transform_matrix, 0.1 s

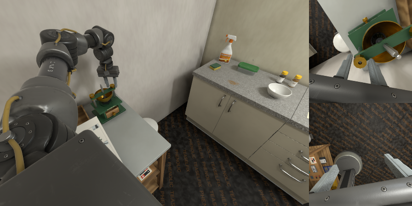R 516 -366 1165, 0 0 -100, 0 -100 0, 110. L 450 711 1009, 0 0 -100, -67 74 1, 38. Base. Head 42 44. Camera 111 55 1525, 53 48 -70, 67 -74 0
right matrix: 1.000 0.000 0.000 0.516 0.000 -1.000 0.000 -0.366 0.000 0.000 -1.000 1.165; gripper: 0.110
left matrix: -0.744 -0.668 -0.004 0.450 -0.668 0.744 0.005 0.711 -0.001 0.006 -1.000 1.009; gripper: 0.038
base: 0.000 0.000 0.000
head: 0.733 0.768

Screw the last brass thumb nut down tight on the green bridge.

right matrix: 1.000 0.000 -0.001 0.516 0.000 -1.000 0.000 -0.366 -0.001 0.000 -1.000 1.165
left matrix: -0.319 -0.948 -0.006 0.451 -0.948 0.319 0.002 0.711 -0.001 0.006 -1.000 1.008
